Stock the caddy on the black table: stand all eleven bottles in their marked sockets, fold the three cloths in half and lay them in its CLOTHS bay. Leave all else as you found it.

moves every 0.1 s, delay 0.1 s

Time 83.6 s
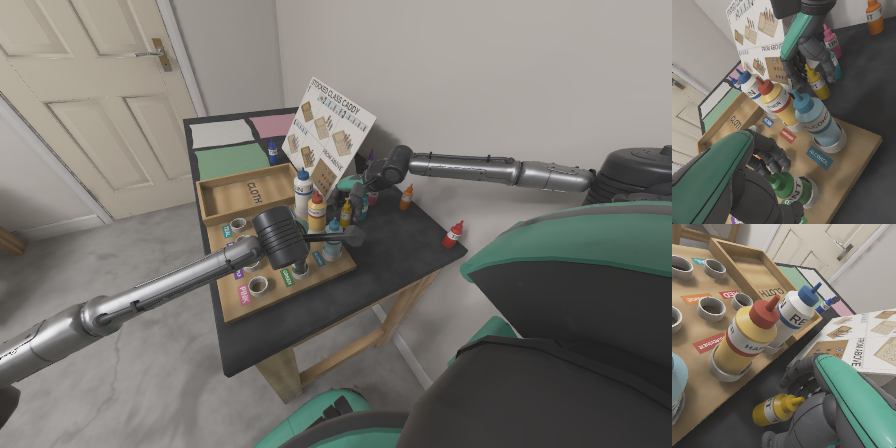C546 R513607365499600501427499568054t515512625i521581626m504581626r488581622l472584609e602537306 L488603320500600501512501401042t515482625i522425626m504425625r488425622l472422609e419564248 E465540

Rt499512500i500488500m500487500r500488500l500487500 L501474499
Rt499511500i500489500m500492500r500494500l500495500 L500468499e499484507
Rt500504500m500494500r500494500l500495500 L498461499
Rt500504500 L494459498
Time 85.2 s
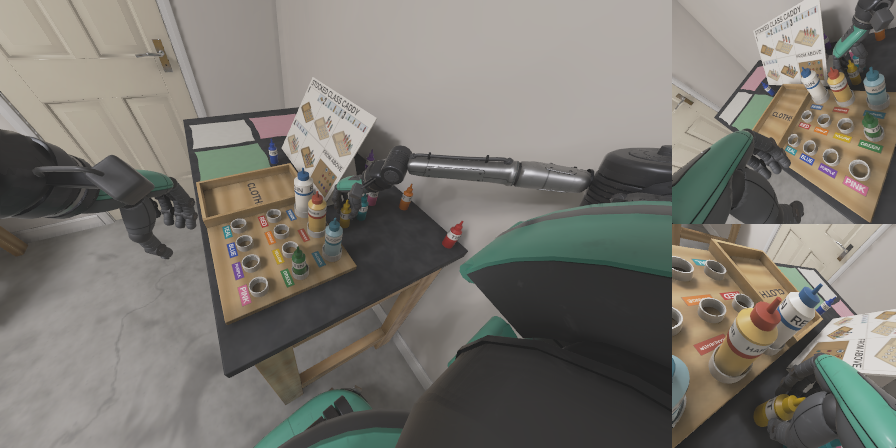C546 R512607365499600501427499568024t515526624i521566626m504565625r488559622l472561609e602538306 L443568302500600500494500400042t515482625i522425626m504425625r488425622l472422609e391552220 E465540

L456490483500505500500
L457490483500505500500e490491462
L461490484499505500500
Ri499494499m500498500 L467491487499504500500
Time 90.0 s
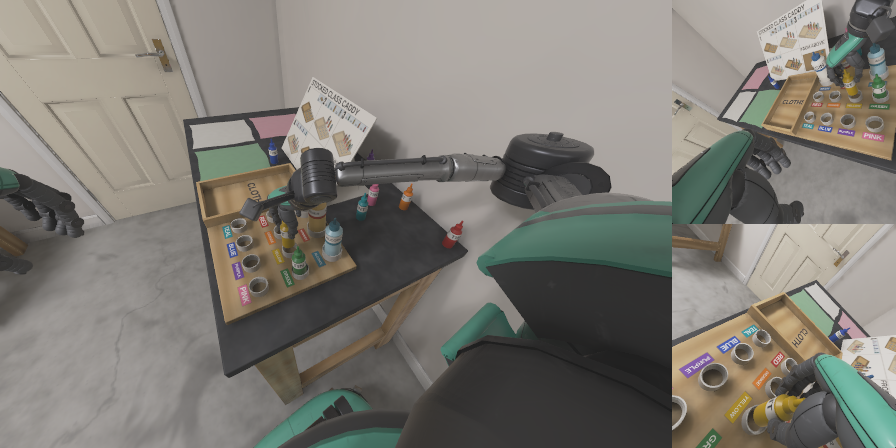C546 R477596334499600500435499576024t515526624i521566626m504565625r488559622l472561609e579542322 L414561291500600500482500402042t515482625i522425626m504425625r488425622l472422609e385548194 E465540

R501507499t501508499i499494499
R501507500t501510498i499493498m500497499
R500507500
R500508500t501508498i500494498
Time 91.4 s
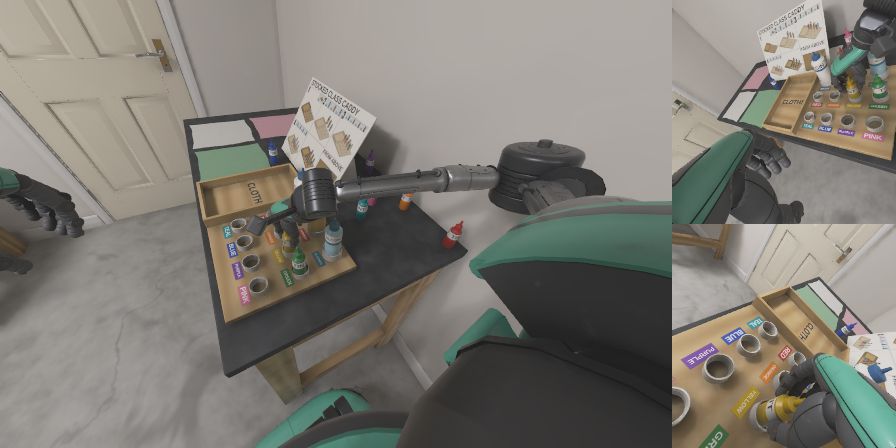C546 R477603334499600500435499576025t515525624i521565625m504565625r488559622l472561609e579545322 L414561291500600500482500402042t515482625i522425626m504425625r488425622l472422609e385548194 E465540

Rt500499500i500501500m500501500r500501500l500501500
Rt500498500r500502500l500502500
Rt500498500i500502500m500502500r500503500l500503500
Rt500497500i500503500m500503500r500503500l500503500
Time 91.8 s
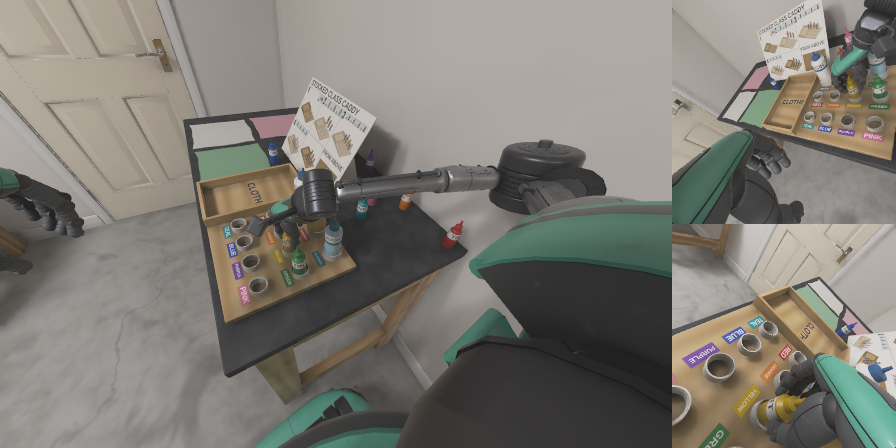C546 R477603333499600500435499576027t515524624i521567626m504566625r488559622l472561609e579545322 L414561291500600500482500402042t515482625i522425626m504425625r488425622l472422609e385548194 E465540

Rt500495500i500506500m500507500r500507500l500507500
Rt500495500i500507500m500508500r500509500l500511500
Rr500512500l500512500
Rr500509500
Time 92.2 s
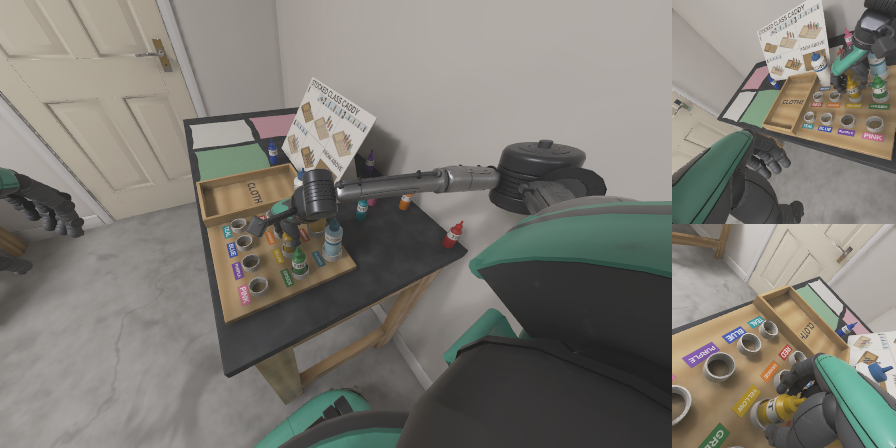C546 R477603333499600500435499576038t514519624i521573626m504573625r488567622l472570609e580545322 L414561291500600500482500402042t515482625i522425626m504425625r488425622l472422609e385548194 E465540

hold
hold
hold
hold
R500492500t501496500i500505500m500505500r500505500l501505500
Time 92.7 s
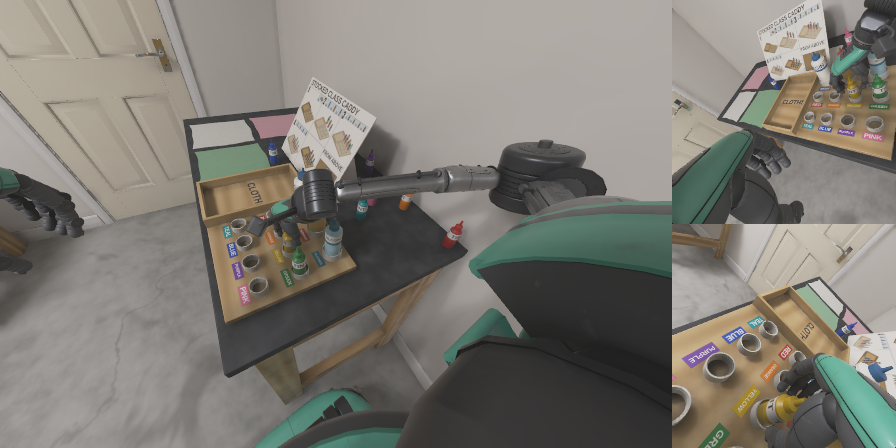C546 R477603333499600500435499576042t514518624i521575626m504575625r487576622l472577609e580545322 L414561291500600500482500402042t515482625i522425626m504425625r488425622l472422609e385548194 E465540

R500483500
R500474500l500504500
R500467500t500498500
R499459499e500484502
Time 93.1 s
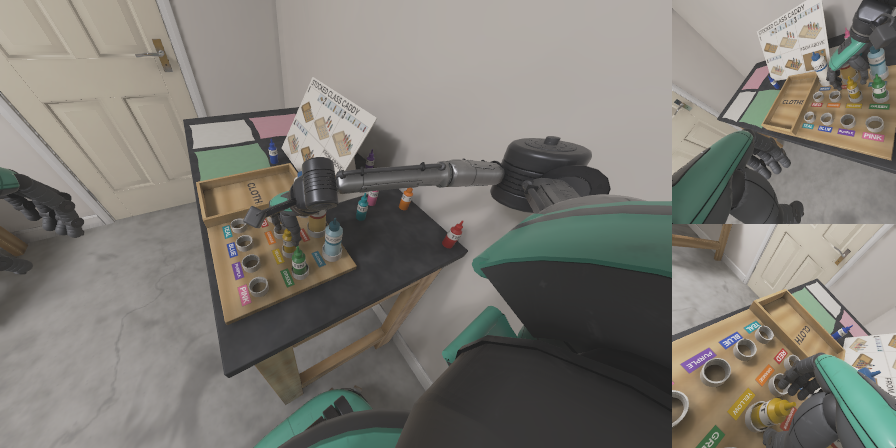C546 R477597334499600500435499576050t515514624i521579626m504580625r487580622l473582609e580543322 L414561291500600500482500402042t515482625i522425626m504425625r488425622l472422609e385548194 E465540

R499454499
R500452500
R501453501
R506459504
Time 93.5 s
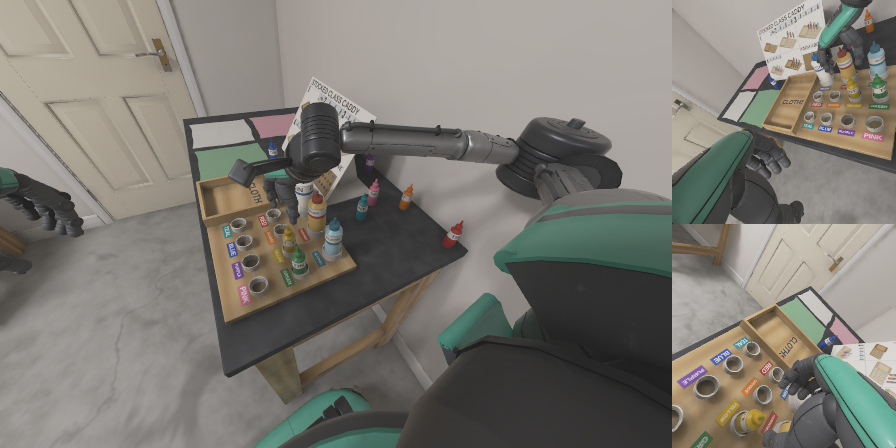C546 R478578333499600501435499576052t515513624i521580626m504580625r487581622l472583609e580536322 L414561291500600500482500402042t515482625i522425626m504425625r488425622l472422609e385548194 E465540

R513467508
R522478513501500499500
R529487518502500497500
R535494522502500497500
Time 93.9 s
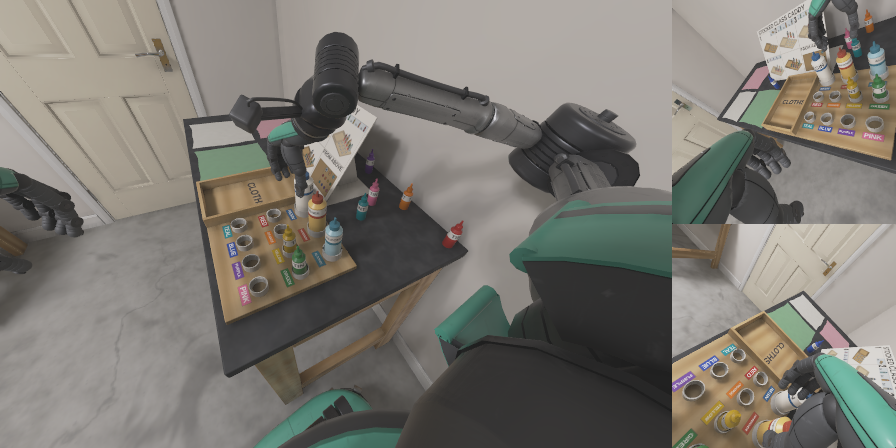C546 R483564337500600501435499576052t515513624i521580626m504580625r487581622l472583609e584533320 L414561291500600500482500402042t515482625i522425626m504425625r488425622l472422609e385548194 E465540

R539499524502500497500
R541501525502501497500
R541501525502501497500
R540501525502500497500
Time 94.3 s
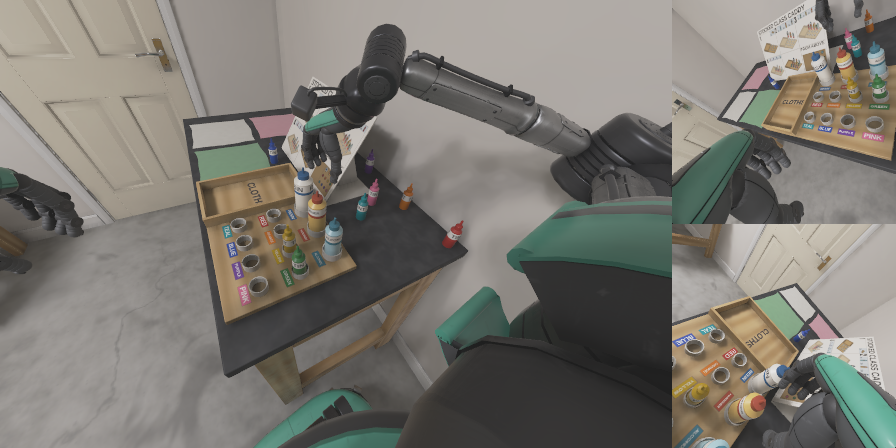C546 R499563348504600505436499577052t515513624i521580626m504580625r487581622l472583609e595533312 L414561291500600500482500402042t515482625i522425626m504425625r488425622l472422609e385548194 E465540

R540502525503500497500
R541501525503501497500
R540501525502500497500
R540501525502500497500
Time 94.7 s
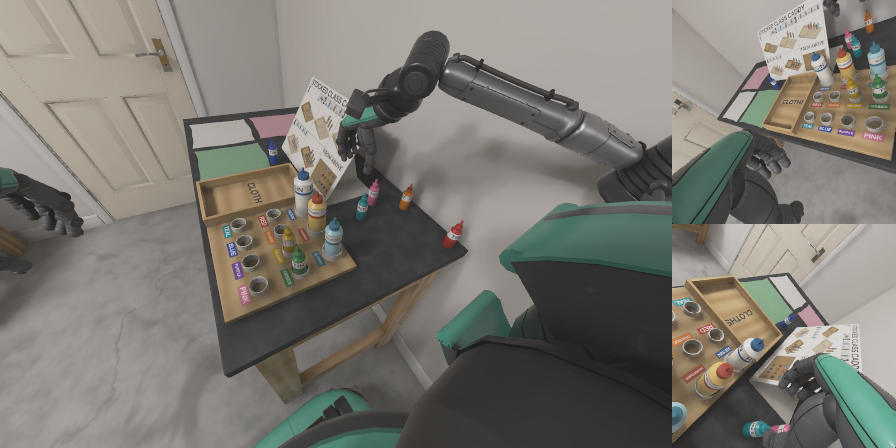C546 R516563359508599509436499577052t515513624i521580626m504580625r487581622l472583609e605532302 L414561291500600500482500402042t515482625i522425626m504425625r488425622l472422609e385548194 E465540

R541501525503501497500
R541501525503501497500e510502487
R540501525502500497500
R540501525502500497500
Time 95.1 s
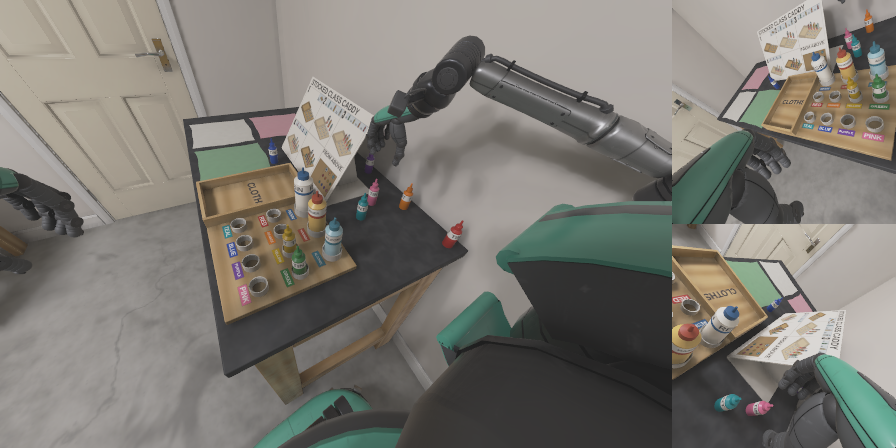C546 R534564371513598512436499577052t515513624i521580626m504580625r487581622l472583609e610532295 L414561291500600500482500402042t515482625i522425626m504425625r488425622l472422609e385548194 E465540

R540502525503500496500
R539503524503500496500
R536505522502500497500
R531512519502501498500
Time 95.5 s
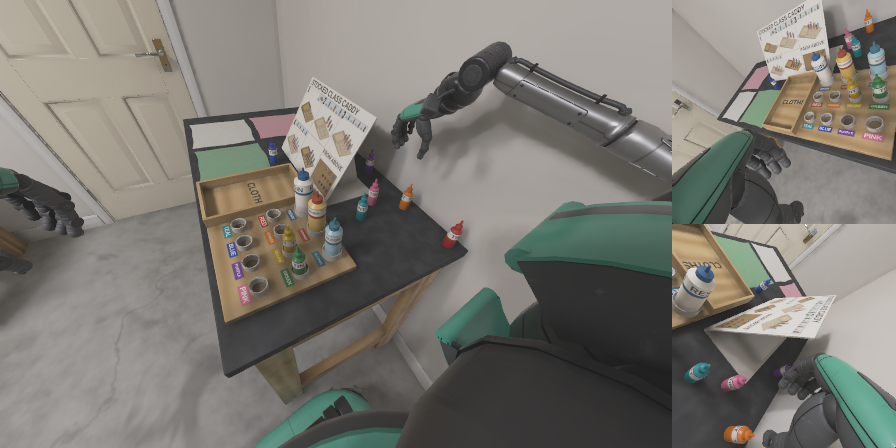C546 R551565382517597516436499577052t515513624i521580626m504580625r487581622l472583609e612532292 L414561291500600500482500402042t515482625i522425626m504425625r488425622l472422609e385548194 E465540

R524521515502501498500
R515530509
R508538505
R503544502
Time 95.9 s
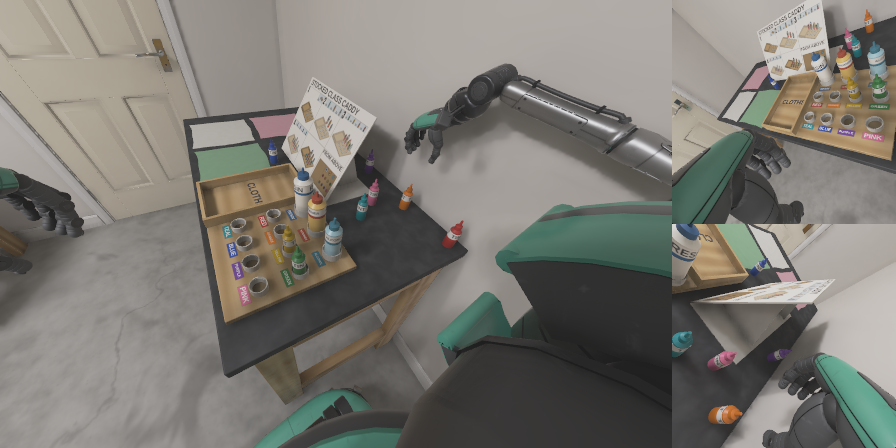C546 R561573389520596517437499578052t515513624i521580626m504580625r487581622l472583609e612532291 L414561291500600500482500402042t515482625i522425626m504425625r488425622l472422609e385548194 E465540

R501546500e500504501
R500545500501500500500
R500542500
R500537499
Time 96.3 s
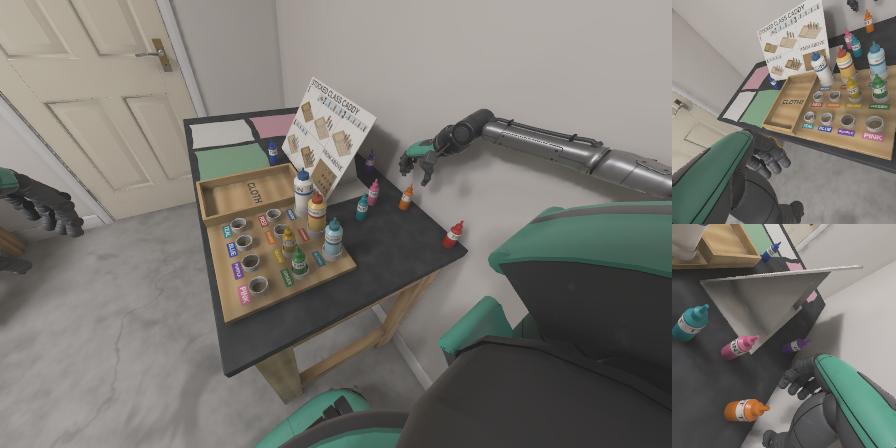C546 R562593390520596518437499578052t515513624i521580626m504580625r487581622l472583609e612533292 L414561291500600500482500402042t515482625i522425626m504425625r488425622l472422609e385548194 E465540

R500529500
R500519500
R500511500
R500505499
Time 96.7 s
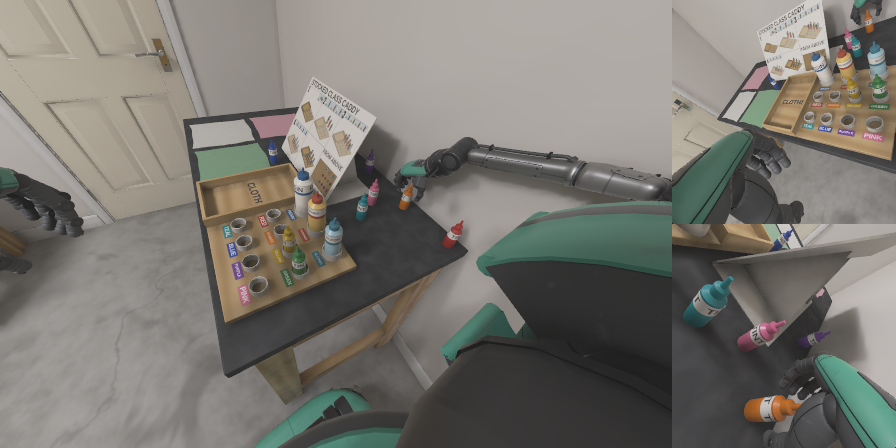C546 R562606390520596518437499578052t515513624i521580626m504580625r487581622l472583609e611534294 L414561291500600500482500402042t515482625i522425626m504425625r488425622l472422609e385548194 E465540

hold
hold
hold
R500499501t500506500i500494500m500495500r500494500l500495500
R499499502t500512500i500488500m500489500r500488500l500489500
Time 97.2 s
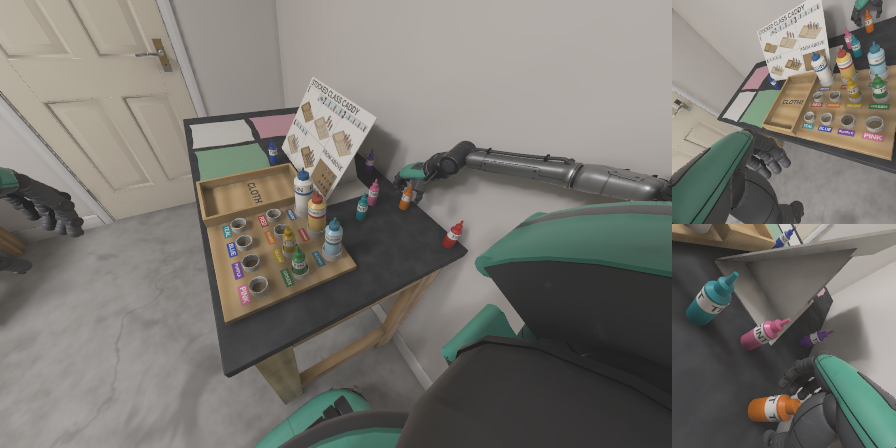C546 R562607389520596518437498578051t515513624i521580626m504580625r487580622l472582609e610534294 L414561291500600500482500402042t515482625i522425626m504425625r488425622l472422609e385548194 E465540

Rt500512500i500487500m500488500r500487499l500488500
Rt500510500i500494500m500490500r500494499l500494500
Rt500503500i500496500m500495500r500496500l500495500
Rt500500499i499497499m500501500r500495500l500494500
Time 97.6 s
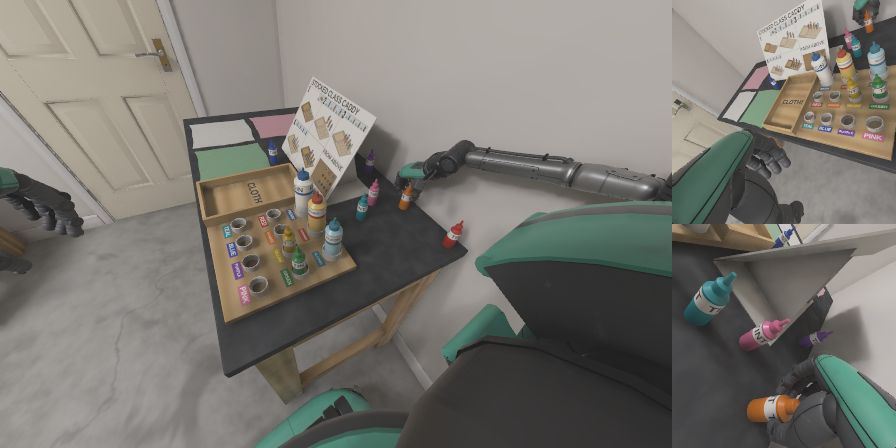C546 R562607390520596518437498578026t515526625i522568626m504566625r487568621l472571609e610534295 L414561291500600500482500402042t515482625i522425626m504425625r488425622l472422609e385548194 E465540

Rt501505498i499494498m501501499r500494500l500494500
Rt501512497i499492498m501499499
Rt501509498i500495499m500499500
Rt500504499i500496499
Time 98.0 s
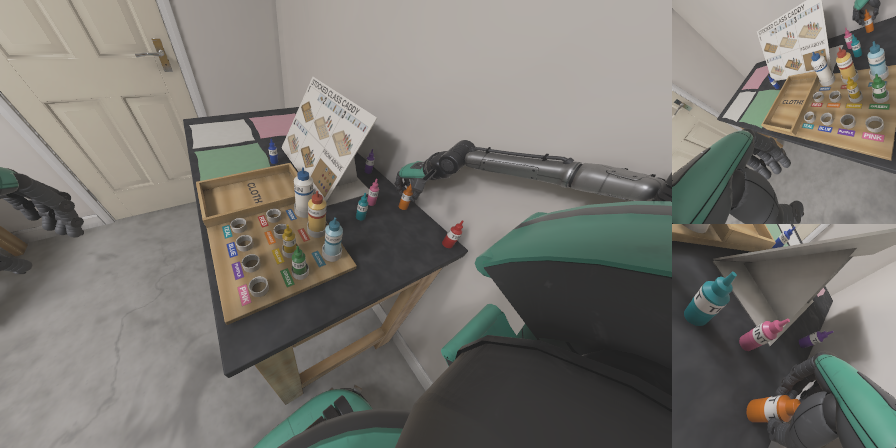C546 R562607390520596518437498578025t515527624i521566625m504566624r487562621l472564609e610534295 L414561291500600500482500402042t515482625i522425626m504425625r488425622l472422609e385548194 E465540

Rt500504499i500494499
Rt500503500i500495499
Rt500505500i500494499m500499500r500499500l500498500
Rt501506499r500498500
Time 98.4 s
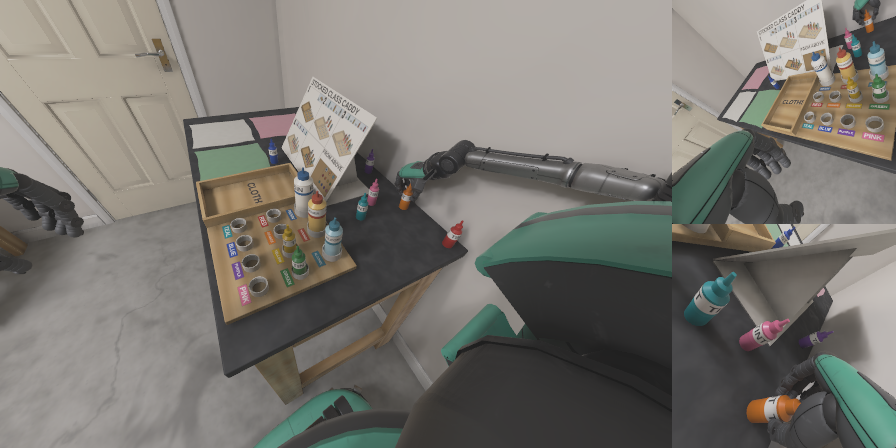C546 R562607390520596518437498578026t515526624i521566626m504566625r487562621l472564609e610534295 L414561291500600500482500402042t515482625i522425626m504425625r488425622l472422609e385548194 E465540

R500500500t501507499m500498500
hold
hold
Rt501508498i499493498l501499500
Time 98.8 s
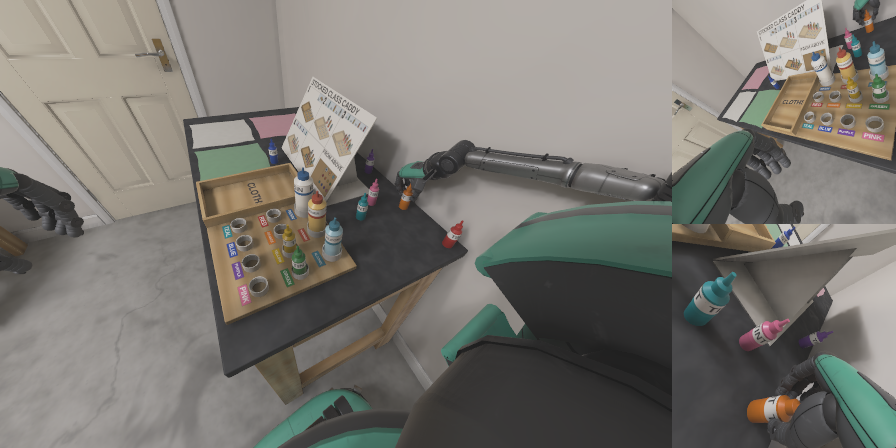C546 R562607390520596518437498578025t515526624i521566626m504565625r488560621l472562609e610534295 L414561291500600500482500402042t515482625i522425626m504425625r488425622l472422609e385548194 E465540

R500497500
R499491499t501507499i500494499
R499483499
R499476499
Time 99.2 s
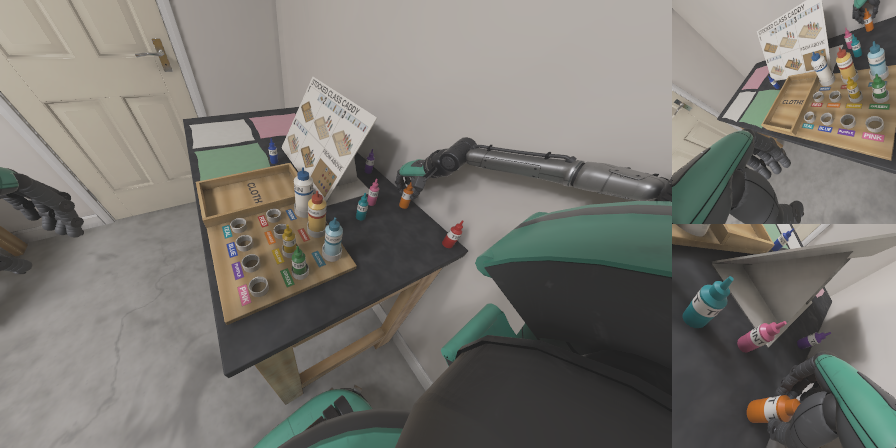C546 R562605390520596518437498578025t515526624i521566626m504565625r488560621l473561609e610534294 L414561290500600500482500402042t515482625i522425626m504425625r488425622l472422609e385548194 E465540

R498467499t501506499
R497459499t501504499i499495499m500499500
R495456498
R494457497t501503499i499496499m500500499
